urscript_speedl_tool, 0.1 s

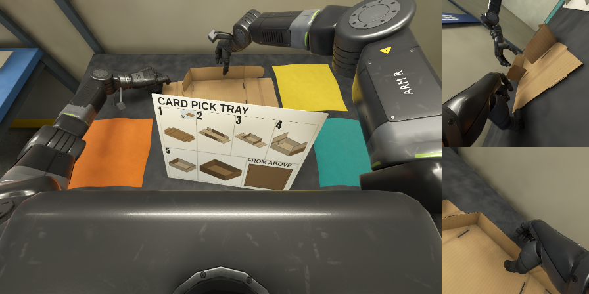R 4 491 579, -15 99 -9, -33 4 94, 59, tips 15 10 124, 21 84 125, 4 84 125, -12 85 122, -28 87 109. L -252 554 524, 41 82 41, -85 50 -14, 29, tips 16 -17 107, 16 -78 108, 6 -44 75, -10 -40 66, -22 -39 60. Base. Head 0 66. Camera 573, 0 92 39, 100 0 0

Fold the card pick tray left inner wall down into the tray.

speedl(in_tool([0.010, 0.016, 0.053, -0.13, 0.12, 0.50]), a=5) # right
rq_move(129) # right
set_thumb([0.000, 0.000, 0.000]) # right
set_index([0.000, 0.000, 0.000]) # right
set_middle([0.000, -0.050, 0.000]) # right
set_ring([0.000, -0.050, 0.000]) # right
set_little([0.000, 0.000, 0.000]) # right
speedl(in_tool([0.000, 0.000, 0.000, 0.00, 0.00, 0.00]), a=5) # left
rq_move(178) # left
set_thumb([0.000, 0.000, 0.000]) # left
set_index([0.000, 0.000, 0.000]) # left
set_middle([0.000, 0.000, 0.000]) # left
set_ring([0.000, 0.000, 0.000]) # left
set_little([0.000, 0.000, 0.000]) # left
set_base([0.000, 0.000, 0.00])
set_head([0.00, 0.00])
